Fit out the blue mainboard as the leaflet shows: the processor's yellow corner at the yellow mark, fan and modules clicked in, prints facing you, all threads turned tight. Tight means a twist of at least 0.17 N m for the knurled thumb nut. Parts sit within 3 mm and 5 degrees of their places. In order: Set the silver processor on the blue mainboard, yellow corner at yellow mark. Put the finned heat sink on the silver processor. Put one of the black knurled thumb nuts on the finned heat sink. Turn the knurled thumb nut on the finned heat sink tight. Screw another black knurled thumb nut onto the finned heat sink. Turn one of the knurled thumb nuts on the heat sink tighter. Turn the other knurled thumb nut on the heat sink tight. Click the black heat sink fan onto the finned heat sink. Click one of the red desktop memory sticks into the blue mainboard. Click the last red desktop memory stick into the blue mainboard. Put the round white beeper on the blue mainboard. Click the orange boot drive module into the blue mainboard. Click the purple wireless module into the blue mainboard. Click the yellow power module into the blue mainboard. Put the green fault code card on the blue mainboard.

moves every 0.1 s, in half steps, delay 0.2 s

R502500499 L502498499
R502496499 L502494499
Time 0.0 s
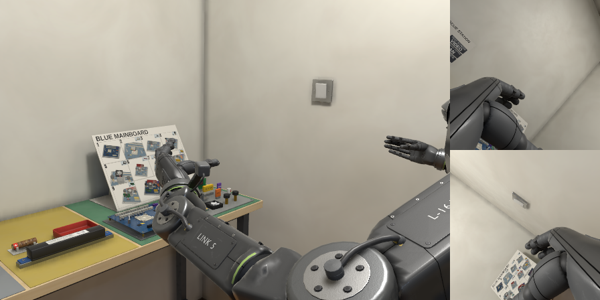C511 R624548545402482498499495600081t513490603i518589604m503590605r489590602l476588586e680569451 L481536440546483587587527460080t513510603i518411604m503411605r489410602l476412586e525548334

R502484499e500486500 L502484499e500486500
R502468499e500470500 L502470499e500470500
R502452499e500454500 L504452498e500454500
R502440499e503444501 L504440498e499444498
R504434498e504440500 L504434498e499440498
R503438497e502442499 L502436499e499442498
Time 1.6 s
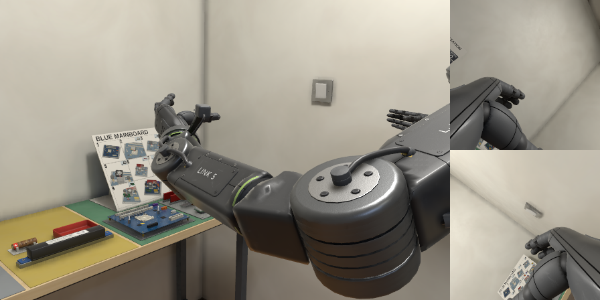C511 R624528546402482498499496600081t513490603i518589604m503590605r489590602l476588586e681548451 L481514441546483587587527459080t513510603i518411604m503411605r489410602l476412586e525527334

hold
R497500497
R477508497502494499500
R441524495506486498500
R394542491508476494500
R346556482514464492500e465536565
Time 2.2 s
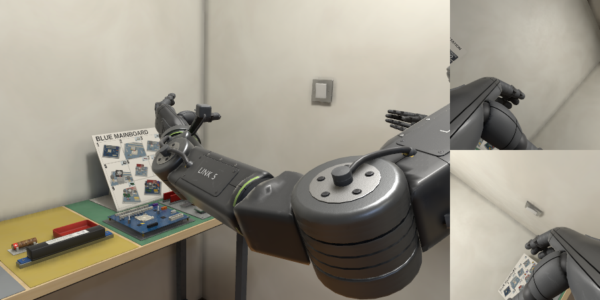C511 R620529545402483495496495600081t513490603i518589604m503590605r489590602l476588586e680550452 L481514440546483587587527460080t513510603i518411604m503411605r489410602l476412586e525527334

R304562461520454487500e455538583
R273562433530444485500e444538598
R256558399540436481500e432536610
R256554368552430480500e425528618
R274554341563428479500e420518622
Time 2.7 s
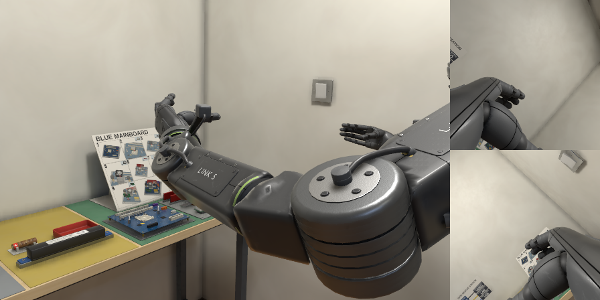C511 R579542535408494461462481591081t513490603i518589604m503590605r489590602l476588586e669558469 L481514441546483587587527460080t513510603i518411604m503411605r489410602l476412586e525527334

R305556327572428480500e419504620
R346560325579430481500e422492617
R388568337580434483500e429480607
R426572360576440484500e437474595
R456570388567448488500e447472579
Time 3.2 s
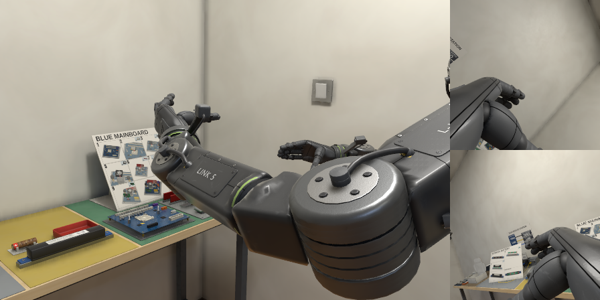C511 R540556499440534428422454543081t513490603i518589604m503590605r489590602l476588586e652560493 L481514441546483587587527460080t513510603i518411604m503411605r489410602l476412586e525527334

R478562418557458491500e458474564
R491548445543468494500e470478548
R500532470527480497500e480484530
R503516486
hold
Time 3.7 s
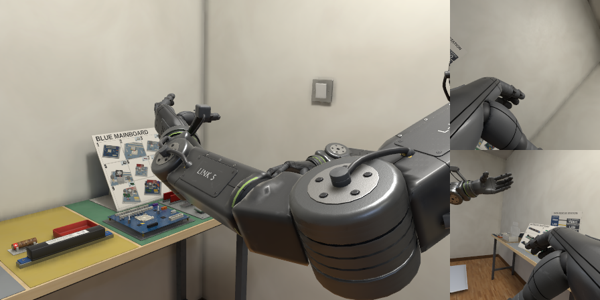C511 R534569483464564433413451500081t513490603i518589604m503590605r489590602l476588586e643556505 L481514441546483587587527460080t513510603i518411604m503411605r489410602l476412586e525527334

R504500498502500499500
hold
R502498499
hold
R502492499 L502492499
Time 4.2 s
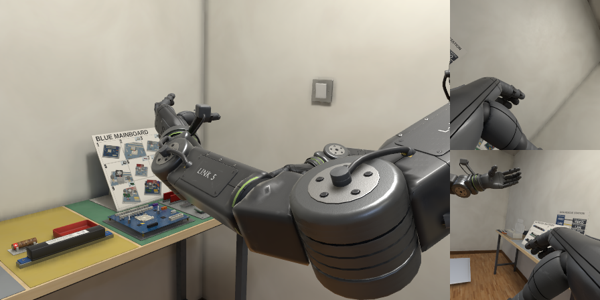C511 R534570482465566434413451497081t513490603i518589604m503590605r489590602l476588586e643555506 L481514440546483587587527460080t513510603i518411604m503411605r489410602l476412586e525527334

R502478499e498482501 L502476499e498480501
R502458499e498464501 L502458499e498462501
R502442499e496450502 L504442498e498448501
R504438498e497446503 L504438498e498444501
R504444498e496448502 L504444498e498446501
R502460499e496454495 L502458499e502454504
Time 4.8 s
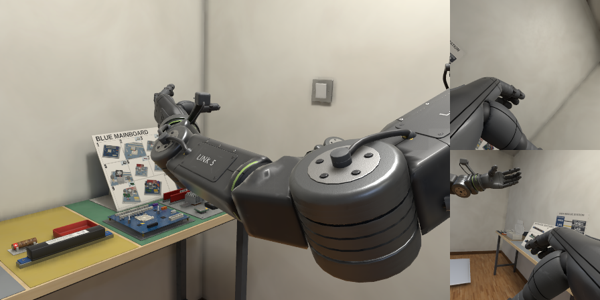C511 R534563482465566433413451498081t513490603i518589604m503590605r489590602l476588586e643548506 L481507441546483587587527460080t513510603i518411604m503411605r489410602l476412586e525520334

hold
R501492497
hold
hold
hold
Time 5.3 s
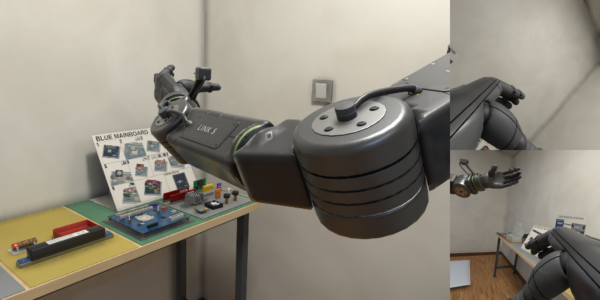C511 R534557482465566433413451498081t513490603i518589604m503590605r489590602l476588586e643542506 L481501441546483587587527459080t513510603i518411604m503411605r489410602l476412586e525514334

L503498497
B502500499
B506499498
B512498496
B517498494
B522497493
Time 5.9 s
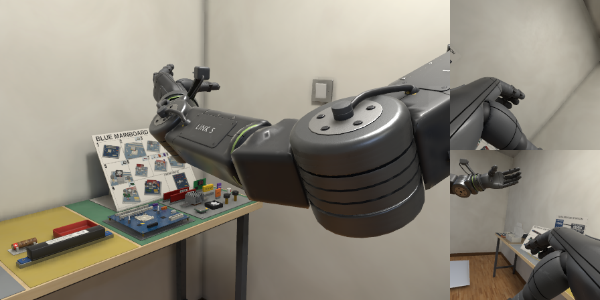C511 R533556483464566434413451498081t513490603i518589604m503590605r489590602l476588586e641542507 L480500442546483587587528459080t513510603i518411604m503411605r489410602l476412586e522514336

B527496491
B532496489
B536495487
B540494486
B544494485
